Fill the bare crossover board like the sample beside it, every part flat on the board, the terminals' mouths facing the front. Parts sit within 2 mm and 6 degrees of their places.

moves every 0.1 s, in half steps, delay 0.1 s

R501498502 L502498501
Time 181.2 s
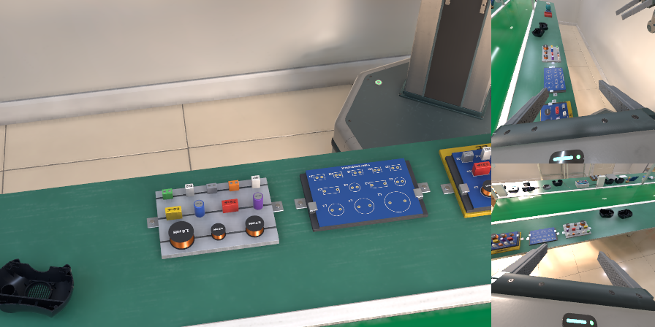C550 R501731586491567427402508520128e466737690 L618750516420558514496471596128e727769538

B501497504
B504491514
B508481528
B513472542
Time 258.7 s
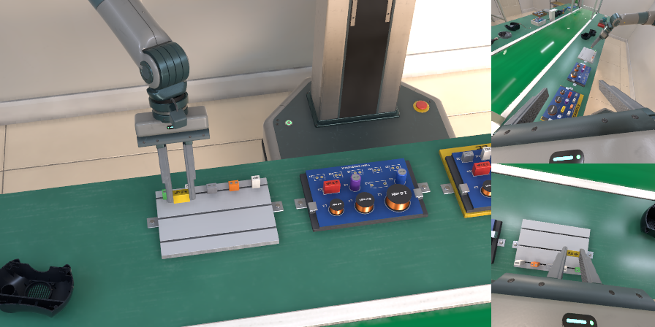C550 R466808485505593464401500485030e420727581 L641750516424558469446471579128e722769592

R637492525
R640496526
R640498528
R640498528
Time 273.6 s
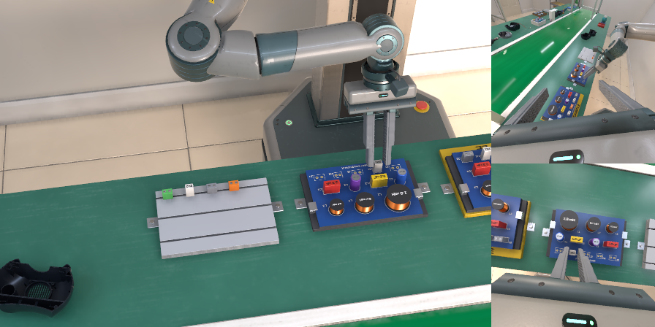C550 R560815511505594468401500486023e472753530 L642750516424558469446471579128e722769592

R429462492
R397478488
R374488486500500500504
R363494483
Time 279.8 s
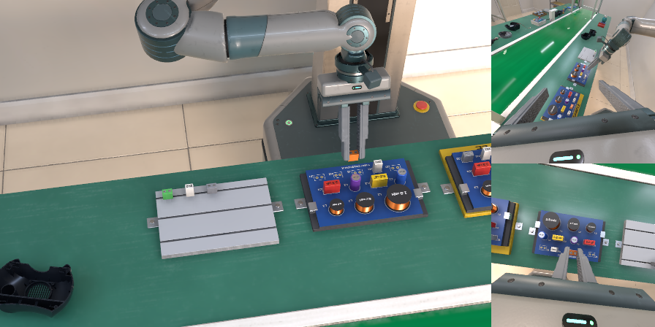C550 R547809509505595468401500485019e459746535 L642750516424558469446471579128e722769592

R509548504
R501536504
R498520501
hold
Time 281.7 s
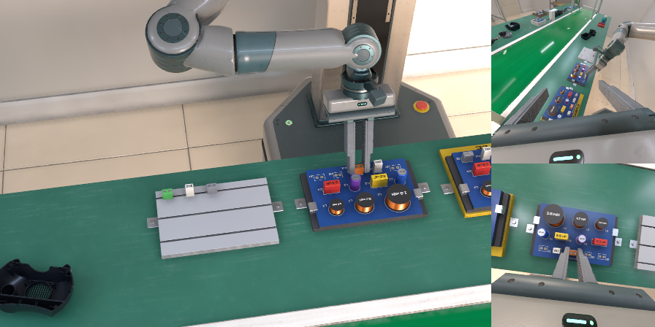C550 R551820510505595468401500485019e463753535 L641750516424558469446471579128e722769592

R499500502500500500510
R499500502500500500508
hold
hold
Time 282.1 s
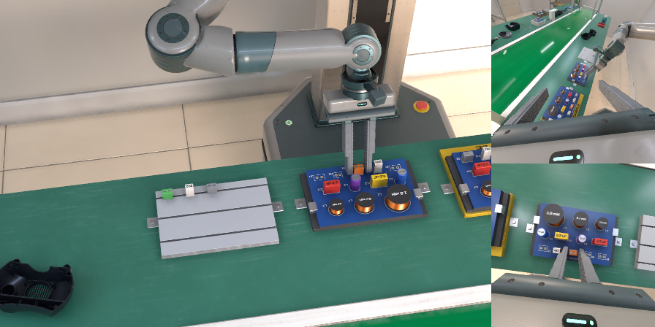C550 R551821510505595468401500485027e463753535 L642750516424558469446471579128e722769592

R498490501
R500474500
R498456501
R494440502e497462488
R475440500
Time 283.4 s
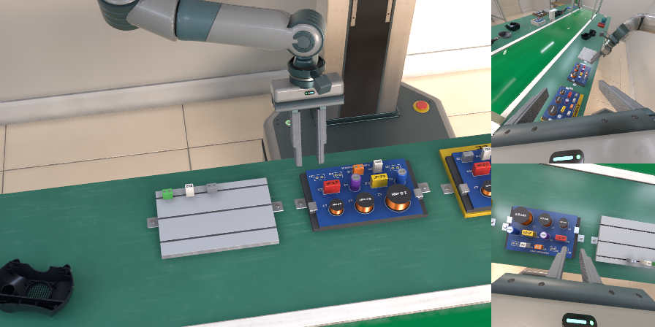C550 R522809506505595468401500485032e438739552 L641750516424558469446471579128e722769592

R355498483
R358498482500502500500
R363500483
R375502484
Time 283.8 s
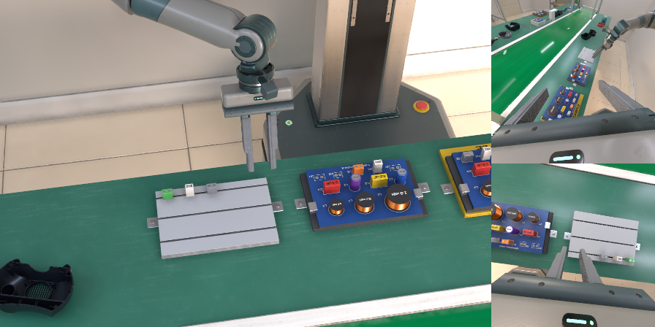C550 R502809503505594467401500485032e425732570 L641750516424558469446471579128e722769592

R393508488
R421514490
R449518495
R472516497
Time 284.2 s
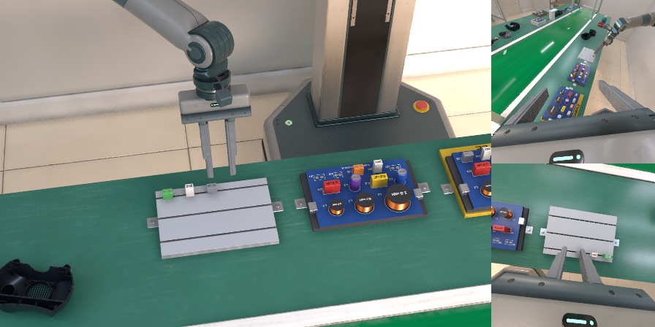C550 R483810500505594468401500486032e420727581 L641750516424558469446471579128e722769592

hold
hold
hold
hold
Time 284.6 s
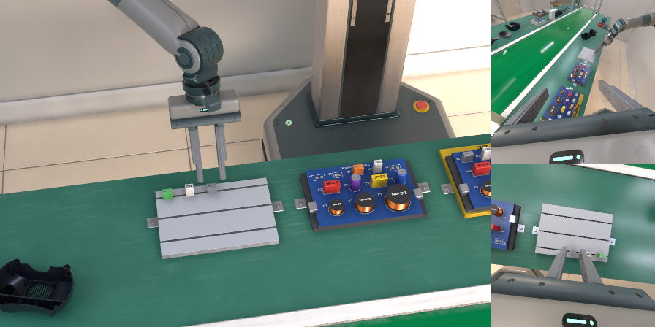C550 R478812499505594467401500486032e419727583 L641750516424558469446471579128e722769592

R501510502
R501524502
R501538502
R501542502
R501536502
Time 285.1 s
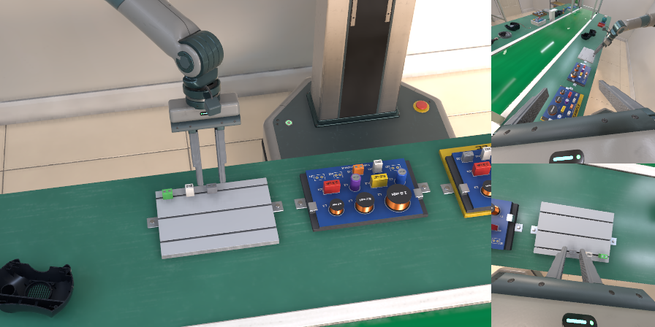C550 R477816499505594467401500486032e420728582 L641750516424558469446471579128e722769592

R501526502
R501514502
hold
hold
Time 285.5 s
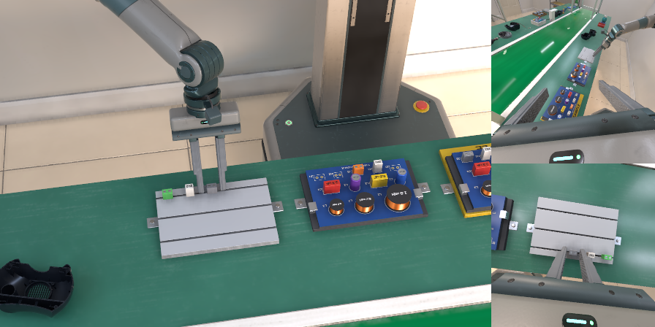C550 R477821499505594467401500486032e420730581 L641750516424558469446471579128e722769592

hold
R501498502500500500468
hold
hold
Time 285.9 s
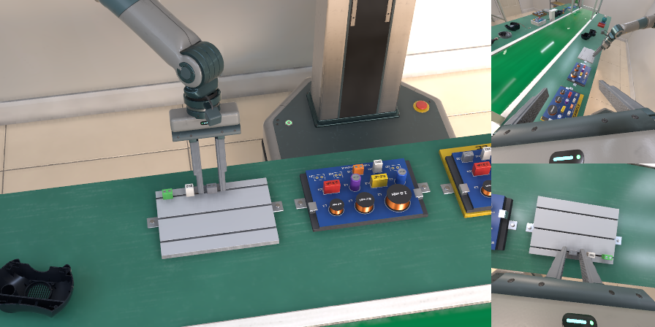C550 R477821499505594467401500486020e420730581 L641750516424558469446471579128e722769592

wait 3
R501490502
R501476502
R502456501
R505436503
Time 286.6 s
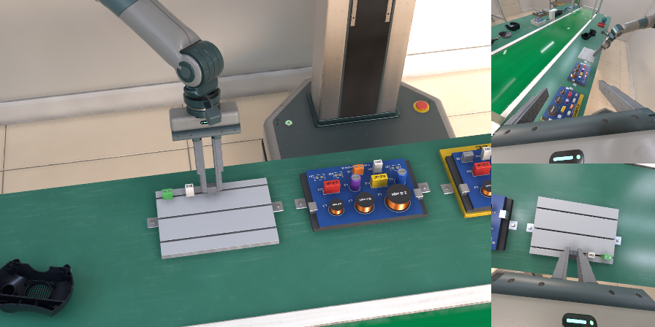C550 R477821499505594468401500486019e420730581 L641750516424558469446471579128e722769592

R522428504
R548434508
R578452512e516502458
R608470514e528514434
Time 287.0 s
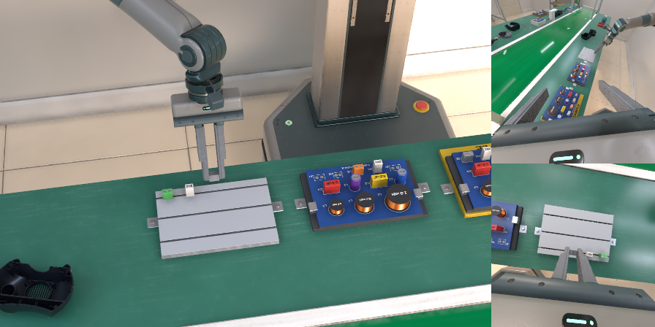C550 R480810500505594467401500486019e420728582 L641750516424558469446471579128e722769592

R625484518e540524417
R636492521e552532403
R638496521
R638498521
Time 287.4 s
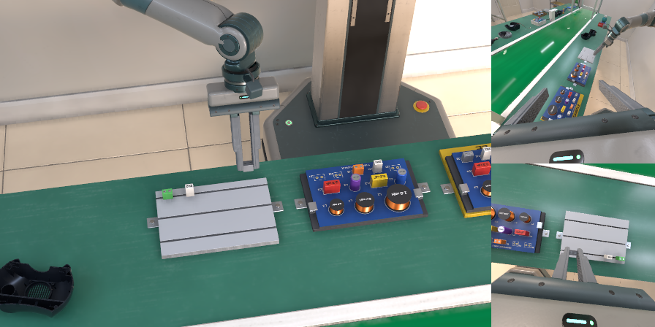C550 R495807502505594467401500486019e425731570 L641750516424558469446471579128e722769592

R632500520
R623502518
R604512517
R582522513e562534438
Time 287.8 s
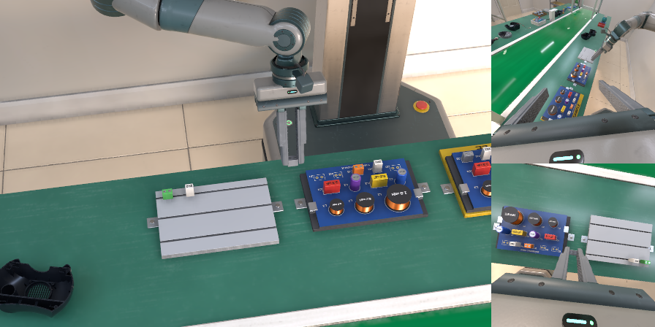C550 R520807505505595468401500486019e436737554 L641750516424558469446471579128e722769592

R556536510e547530458
R533546506
R514546505
R503538503
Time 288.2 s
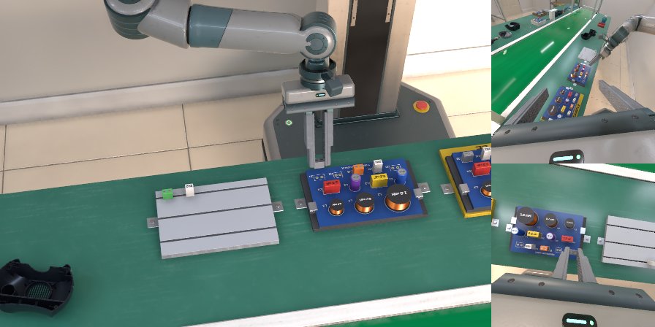C550 R530811507504595468401500486019e445743546 L642750516424558469446471579128e722769592

R501524502
hold
hold
R499500502
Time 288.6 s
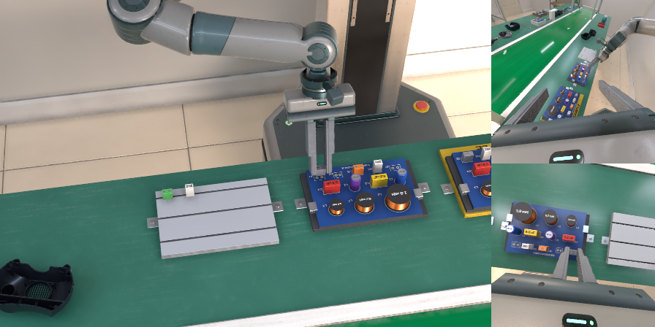C550 R531817507505595468401500486019e446745546 L641750516424558469446471579128e722769592

hold
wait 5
R499502502
R499506502
R499508502
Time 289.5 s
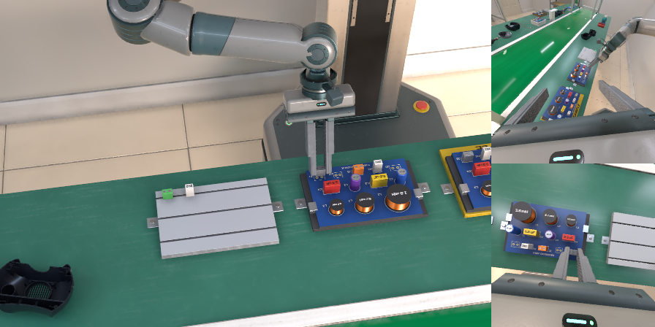C550 R531818507505595468401500486019e445745547 L641750516424558469446471579128e722769592

R499508502
R501508502
R501508502
R501508502
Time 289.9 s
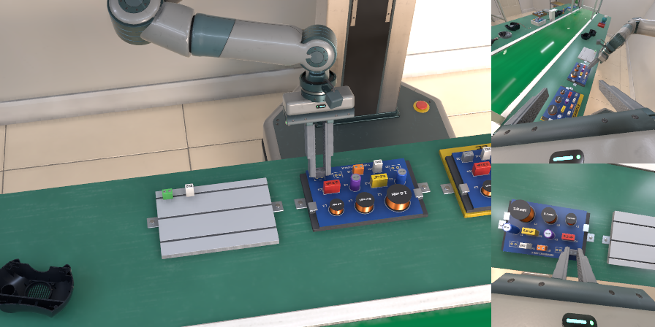C550 R531819507505595468401500486019e445746547 L641750516424558469446471579128e722769592

R501508502
hold
hold
R499502502
hold
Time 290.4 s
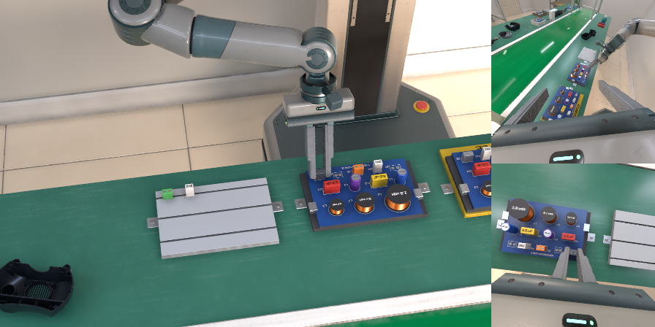C550 R531820507505594467401500486019e446747547 L641750516424558469446471579128e722769592

hold
R499502502500500500510
R499502502500500500508
hold
hold
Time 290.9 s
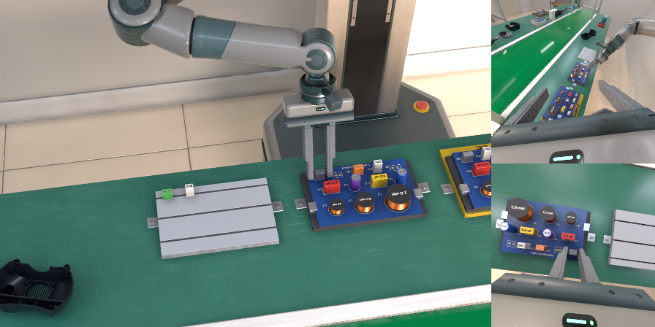C550 R531821507505594467401500486027e445747547 L641750516424558469446471579128e722769592

R501488502
R501472502
R498452501
R494438500
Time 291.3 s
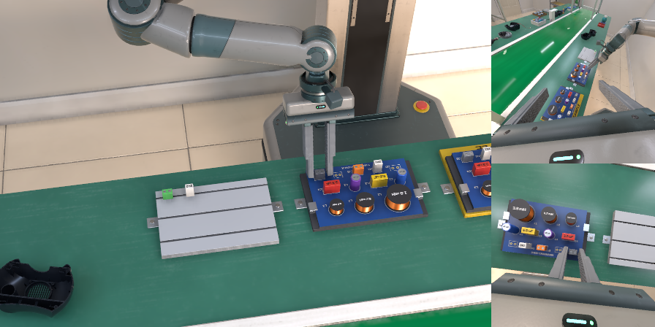C550 R531819507505594467401500486027e445747547 L641750516424558469446471579128e722769592

R472440497
R440452493e456454535
R406470488
R378484485
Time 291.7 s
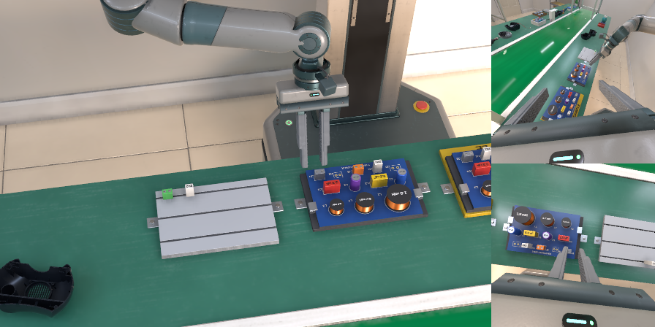C550 R526810506505594467401500486027e442741549 L642750516424558469446471579128e722769592

R360492482
R354496482
R352498480498500501503
R352498480
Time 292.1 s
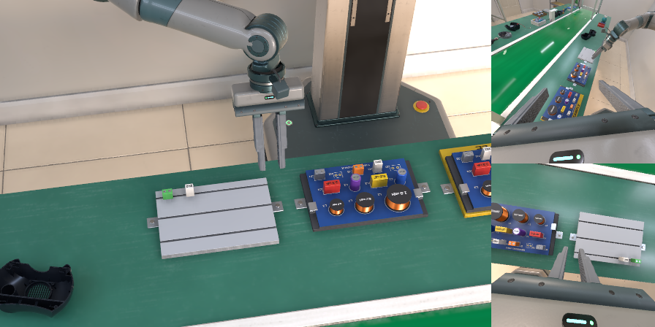C550 R507809503505594468401500486027e429734564 L641750516424558469446471579128e722769592

R354498482
R358498480
R371502483
R388508485
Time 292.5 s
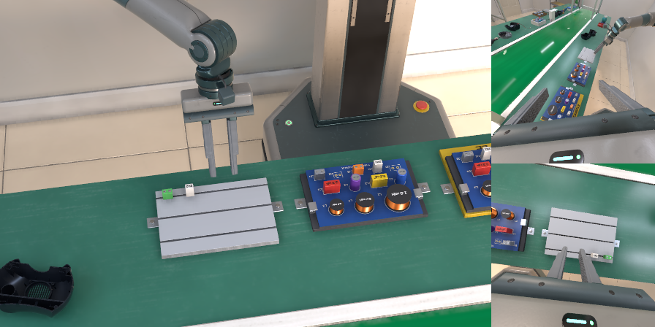C550 R481809500505594467401500486030e420728580 L641750516424558469446471579128e722769592

R414514490
R445518494
R468516498
hold
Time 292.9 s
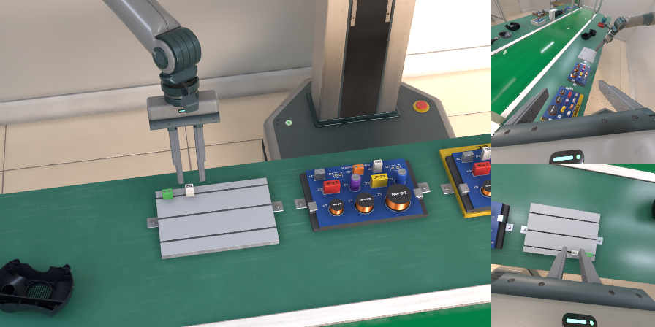C550 R467811498505594467401500485030e418725587 L641750516424558469446471579128e722769592

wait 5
R502498501
hold
hold
R502510501
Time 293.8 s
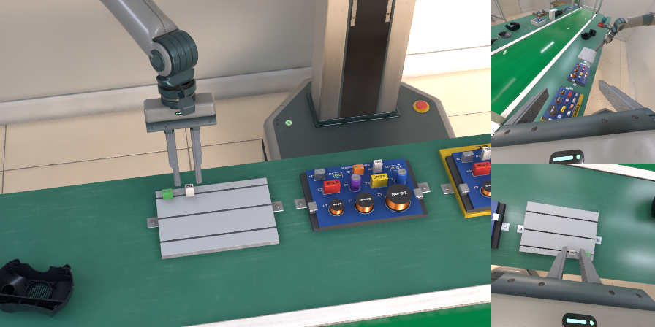C550 R466813497505594467401500486030e417725588 L641750516424558469446471579128e722769592

R502522501
R502534501
R502538501
R501532502
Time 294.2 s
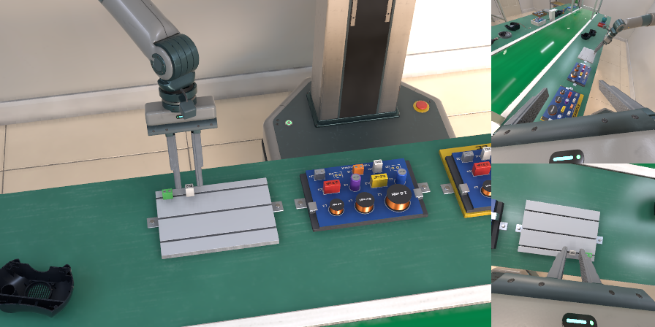C550 R467815497505594467401500486030e418726587 L641750516424558469446471579128e722769592

R501524502
R501512502
R501506502
hold
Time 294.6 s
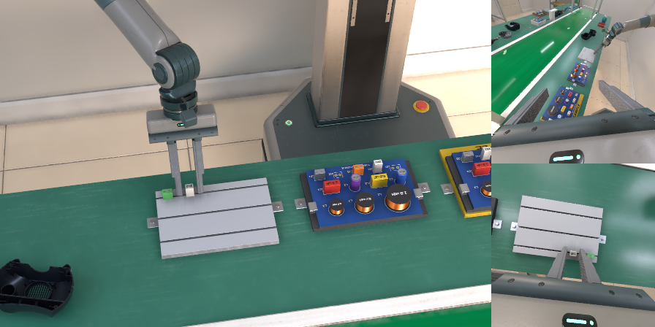C550 R467820497505594467401500486030e418728586 L641750516424558469446471579128e722769592

hold
hold
R501498502500500500470
hold
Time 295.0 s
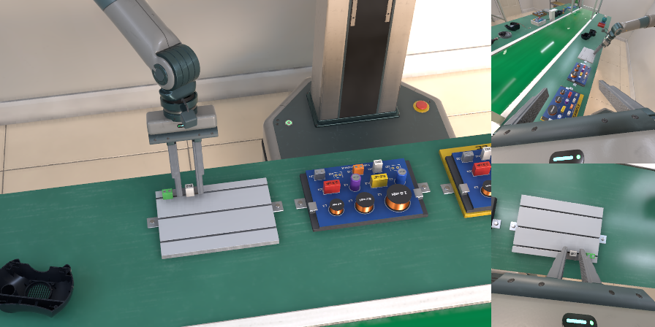C550 R467821497505594467401500486030e418728586 L641750516424558469446471579128e722769592

hold
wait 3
R501488502
R501472502
R502450501
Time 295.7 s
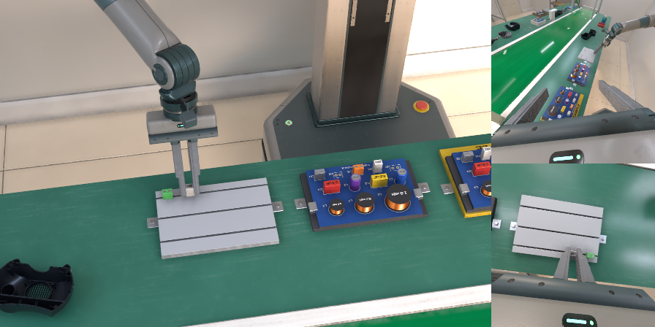C550 R467821497505594467401500486015e418728586 L641750516424558469446471579128e722769592

R507430502
R528426505
R563436510
R597454515e515502455
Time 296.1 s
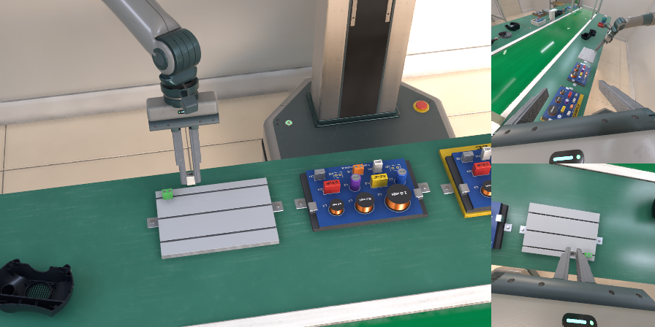C550 R469810498505594467401500486015e418725587 L641750516424558469446471579128e722769592

R623474518e524514435
R638486521
R645494523
R647498524
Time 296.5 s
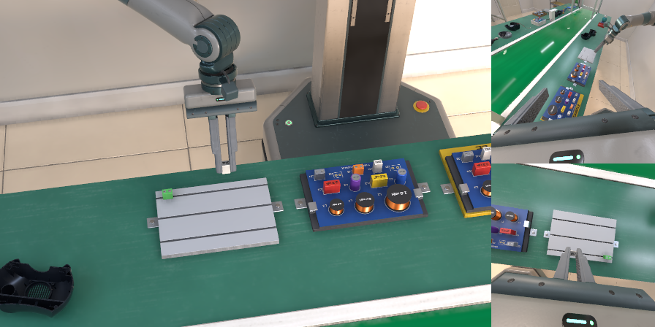C550 R488806500504594467401500486015e421727579 L641750516424558469446471579128e722769592

R647498524
R649498522e573540387
R649498522
R645498521
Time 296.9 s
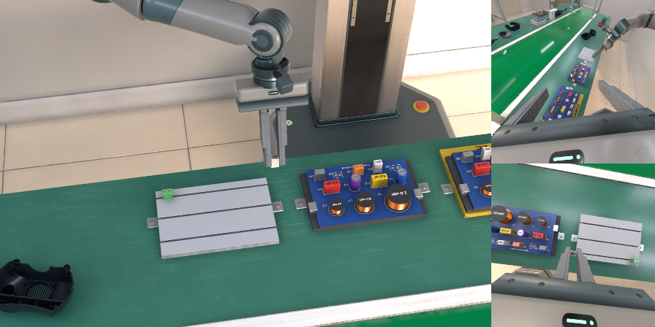C550 R512806504504594467401500486015e430734563 L641750516424558469446471579128e722769592

R639500523
R623508518
R604518517
R574532513e566536451
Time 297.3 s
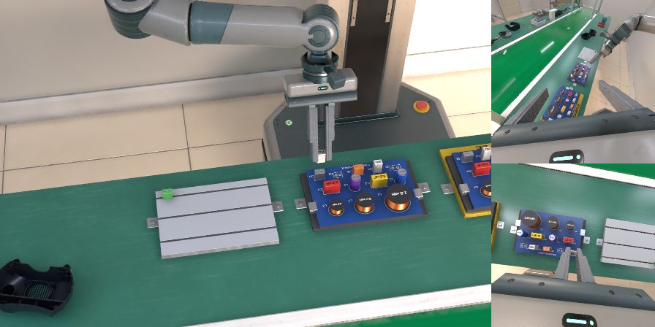C550 R531807506504594467401500486015e445741545 L641750516424558469446471579128e722769592

R544546509e539532475
R518550505
R505542503
R501528502
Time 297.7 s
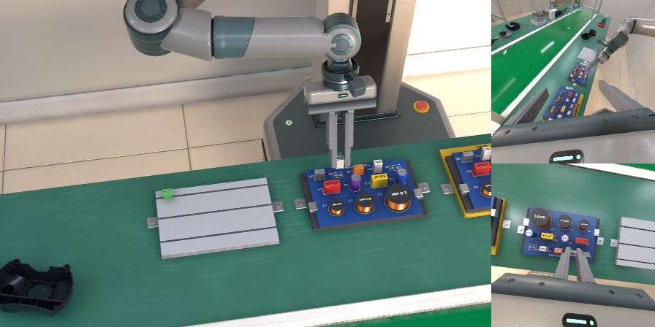C550 R541813508504594467401500486015e453746539 L642750516424558469446471579128e722769592

hold
hold
hold
hold
hold
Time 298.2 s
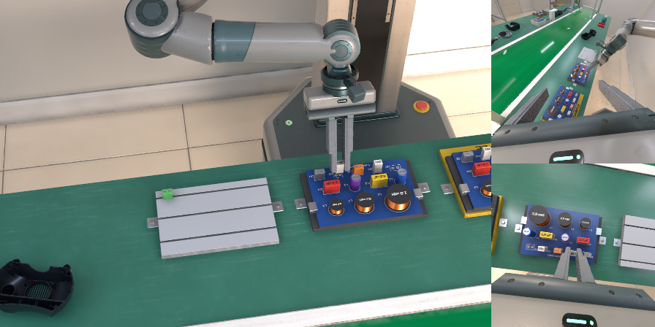C550 R541817508505594467401500486015e454748540 L642750516424558469446471579128e722769592

hold
R498498501
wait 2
R498502501
R498504501
R498508501
R499508502
R499508502
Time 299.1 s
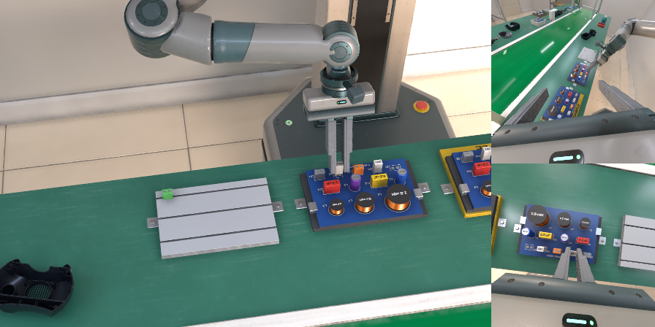C550 R540817508505594467401500486015e453748540 L641750516424558469446471579128e722769592

R499508502
R501510502
R499510502
hold
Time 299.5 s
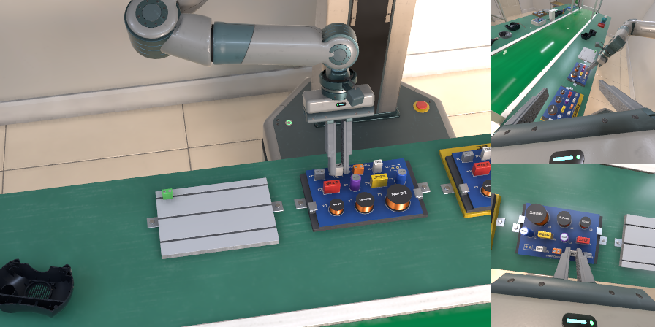C550 R540819508505594467401500486015e453749541 L642750516424558469446471579128e722769592

hold
hold
R499500502500500500510
R499500502500500500508
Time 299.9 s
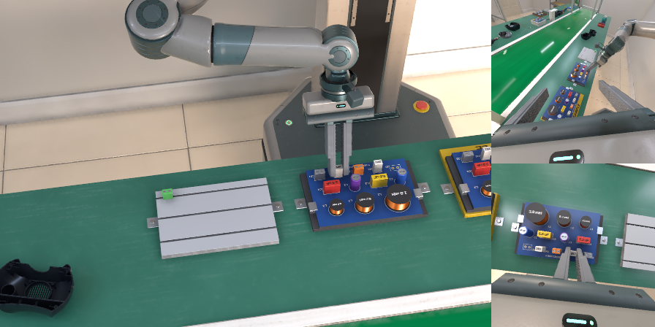C550 R540820508505594467401500486015e453750541 L642750516424558469446471579128e722769592

hold
R500498500
R500494500
R500482500
R501464502
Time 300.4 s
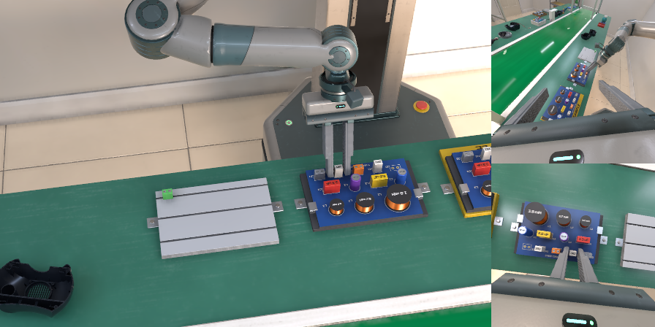C550 R540820508505594467401500486023e453750541 L641750516424558469446471579128e722769592

R496448501
R485440500
R457448495
R426462493e437456544
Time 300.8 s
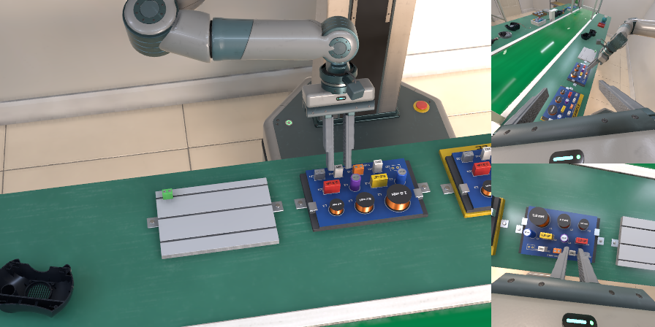C550 R540813508505594467401500486023e453747540 L642750516424558469446471579128e722769592

R393478488e416452571
R372488485498500501503
R361496484
R358498482498500501505
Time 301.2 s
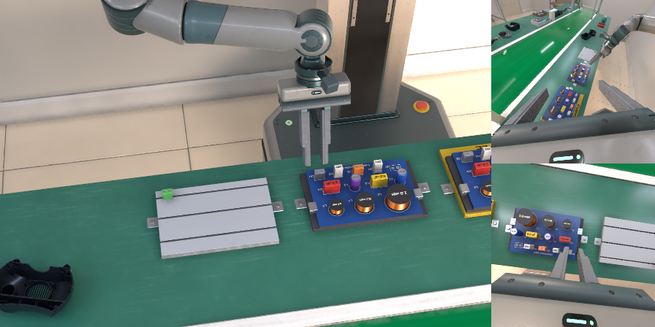C550 R526809506505594467401500486025e441740550 L641750516424558469446471579128e722769592

R357498483
R357498483500500500503
R357496483
R357496483
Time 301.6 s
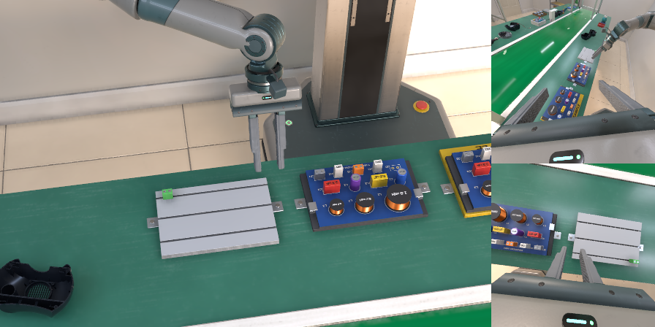C550 R506809503505594466401500485033e427733567 L641750516424558469446471579128e722769592

R357496483498500501500
R358498482
R362500481
R369502484
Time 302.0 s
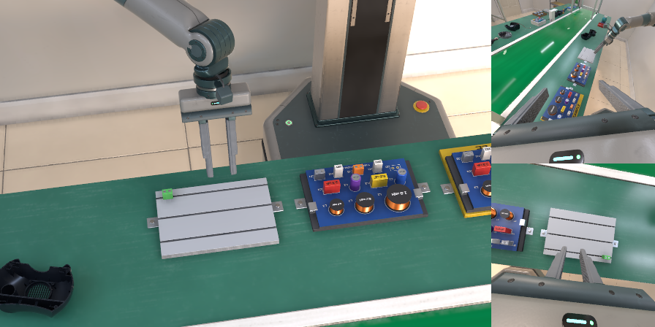C550 R480809499505594466401500485033e419727582 L641750516424558469446471579128e722769592

R384506486
R406510488
R434514493
R462516498
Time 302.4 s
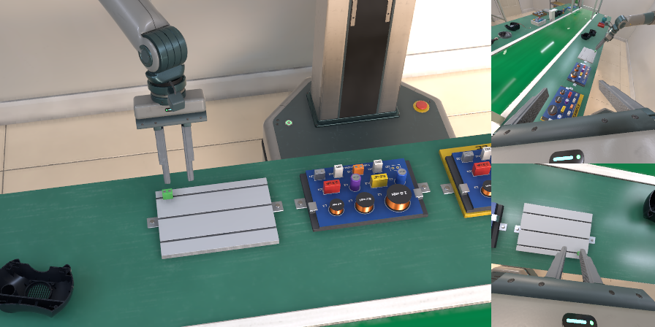C550 R460810496505594466401500485033e416723591 L641750516424558469446471579128e722769592

R482512501
hold
hold
hold
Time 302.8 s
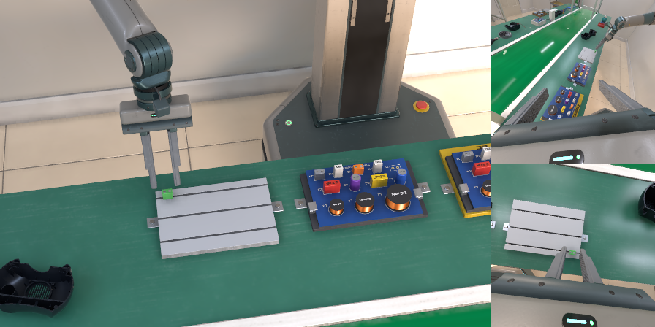C550 R455812496505594466401500485033e416723592 L641750516424558469446471579128e722769592

hold
hold
R502498501
R504498501
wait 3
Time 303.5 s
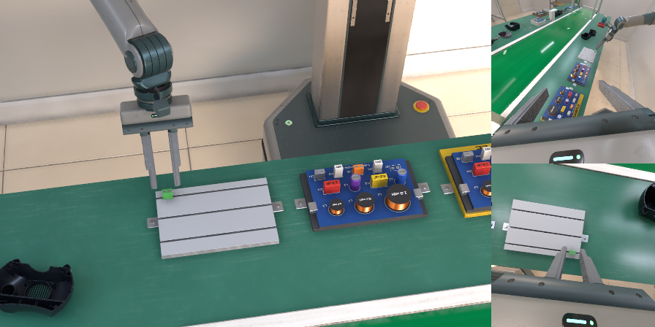C550 R456813496505594466401500486033e416723592 L641750516424558469446471579128e722769592

R501510502
R501524502
R501536504
R501540504
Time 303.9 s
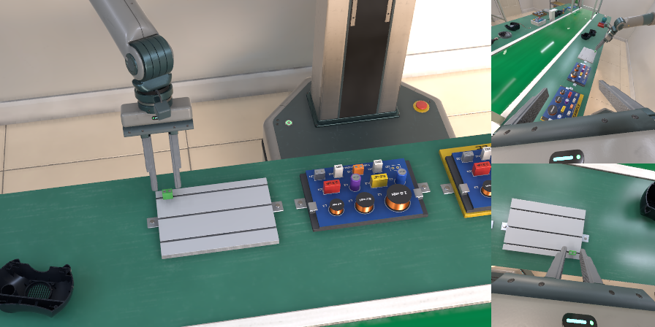C550 R456815496505594466401500486033e416724591 L641750516424558469446471579128e722769592

R501536504
R502526501
hold
R502506499
